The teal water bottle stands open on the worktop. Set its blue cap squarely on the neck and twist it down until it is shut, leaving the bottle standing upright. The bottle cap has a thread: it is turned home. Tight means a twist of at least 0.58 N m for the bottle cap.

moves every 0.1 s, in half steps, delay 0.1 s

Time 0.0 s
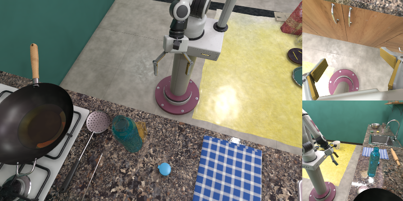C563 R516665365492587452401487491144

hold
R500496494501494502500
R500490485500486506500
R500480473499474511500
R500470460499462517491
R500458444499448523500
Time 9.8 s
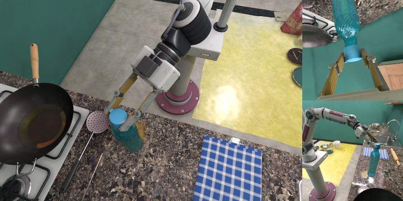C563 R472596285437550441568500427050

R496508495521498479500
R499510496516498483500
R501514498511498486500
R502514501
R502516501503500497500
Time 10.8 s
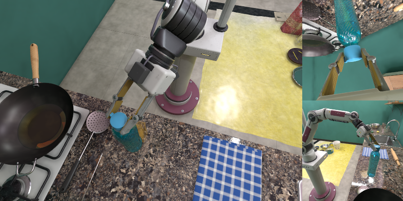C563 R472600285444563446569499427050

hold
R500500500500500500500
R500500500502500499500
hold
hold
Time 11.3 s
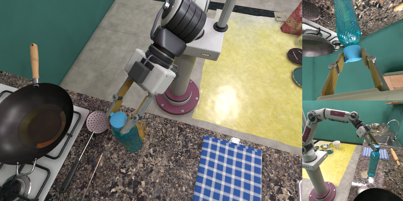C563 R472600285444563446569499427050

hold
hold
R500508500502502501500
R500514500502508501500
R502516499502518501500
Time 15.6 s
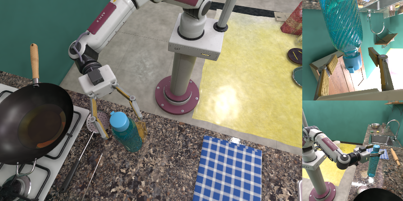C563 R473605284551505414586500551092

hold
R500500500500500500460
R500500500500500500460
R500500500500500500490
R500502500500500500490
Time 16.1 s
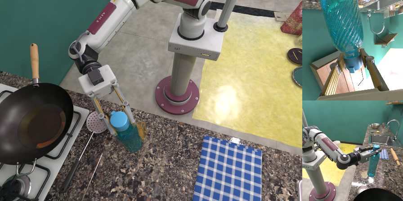C563 R473605284551505414586500551044

R500510500500502500490
R500520500500504500500
R498524501500514500500
R499528498500526500500
R499528498502540499500
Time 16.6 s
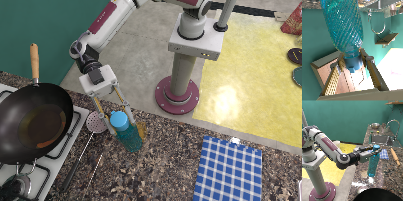C563 R472605284548504412588500548044

R499528498502552499500
R498528499502560501500
R498528501504562501500
R498528501504562501500
R498528501504558501500
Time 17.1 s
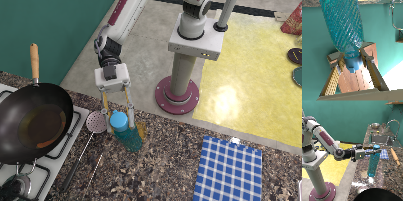C563 R472605283515503401599500515044

R500528500504556501500
R501528502504552499500
R501528502506550498500
R499530502506546498500
R501528502506546498500
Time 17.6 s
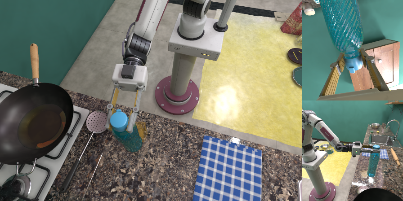C563 R472605283479503402598500479044

R501528502506544498500
R501528502506544498500
R501530502505544496500
R501530502505544496500
R501528502505544496500
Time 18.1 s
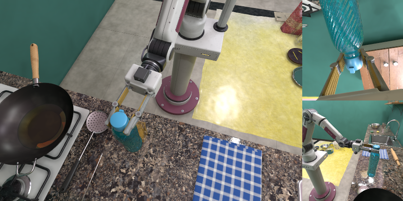C563 R471605283452503412588500452044

R501528502505546496500
R501528502505548496500
R501528502503552497500
R501528502503554497500
R501528502503558497500
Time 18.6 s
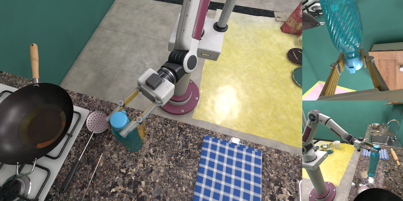C563 R471605284427503431569500427044

R501528502503562495500
R502528501503564495500
R502528501503562495500
R502530501503556495500
R502526501503546495500
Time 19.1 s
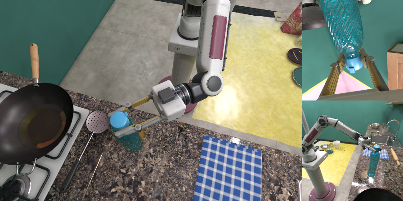C563 R471605284406503466534500406044

R504516501503530495500
R504508501503516495540
R504506501503506495540
R502506501501502496540
R502506499501500496540
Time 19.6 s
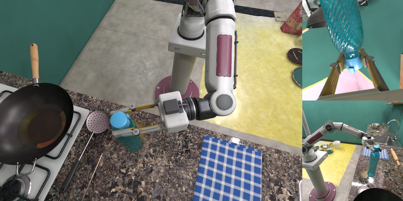C563 R471605284402503482518500402044

R502506499501500496540
R500500500501500498530
hold
hold
hold
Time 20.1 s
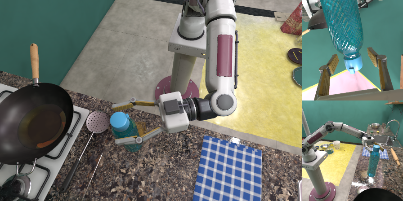C563 R471606284402505482518500402093

hold
hold
hold
R500498500500492500500
R500498500500482500500
R500498500500466500500
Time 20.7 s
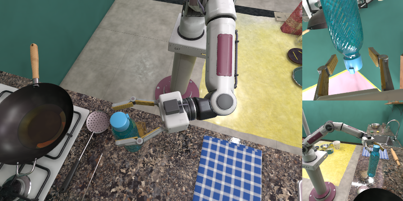C563 R471606284402505479521500402093

R499498498499454498500
R500498500499444498500
R502500499499436498500
R502502499499434498500
R502504501501436498500
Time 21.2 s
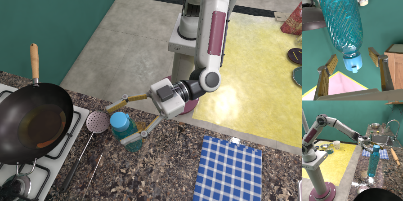C563 R471605284416504446554500416093

R502504501501442498500
R502504501502448499500
R502502501502452499500
R502502499502454499500
R502500499502456499500
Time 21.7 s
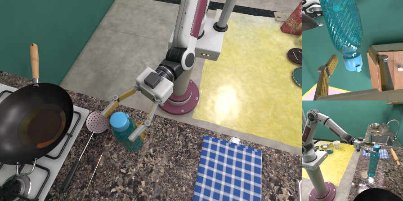C563 R471605284440505420580500440093

R502500499500458500500
R502502499500458500500
R502502499500458500500
R502502499500458500500
R502500499500458500500
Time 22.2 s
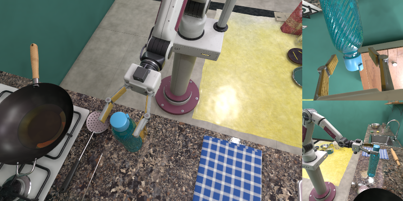C563 R472605283464504407593500464093

R502500499502456499500
R502500501502454499500
R502502501502450499500
R502502501500448500500
R502502501500444500500
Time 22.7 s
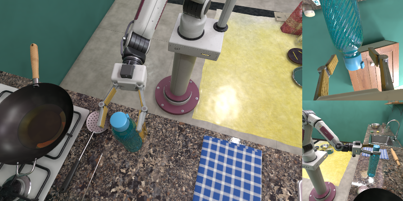C563 R472605283494505400600500494093

R502502501500442500500
R502502501500438500500
R502502501500436500500
R503504503500438500500
R503504503500444500500
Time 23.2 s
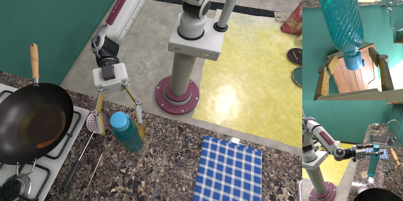C563 R472605283533505406594500533093

R501504504500458500500
R501504504500474500500
hold
hold
hold
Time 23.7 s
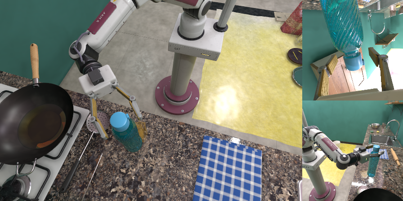C563 R472605284550505414586500551093

hold
R499500498500500500460
R499500498500500500460
R500500500500500500460
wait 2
R500500500500500500460
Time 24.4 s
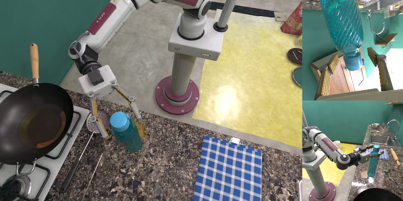C563 R472605284551505414586500551064

R500500500500500500460
R499500498500500500460
R500500500500500500460
R500498500500500500490
R500500500500500500490
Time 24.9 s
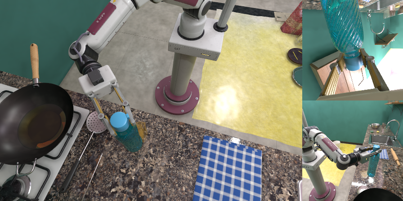C563 R472605284551505414586500551045

R500510500500502500490
R500520500500506500500
R500524500500516500500
R499526498502528499500
R499526498502542499500
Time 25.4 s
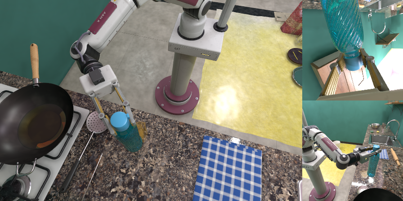C563 R472605284547504412588500547045

R499526498502554499500
R499526498502560499500
R499526498504562501500
R498526499504562501500
R498528501506558500500
